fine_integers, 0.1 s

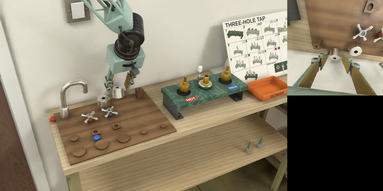R 922 385 59, 0 44 -90, -100 0 0, 65. Camera 588 -576 720, 35 74 -57, 91 -42 1
92183,38472,5892,-19617,19659,4579,6531

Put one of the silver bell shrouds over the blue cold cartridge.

92305,39195,4292,-19599,19663,4546,6532
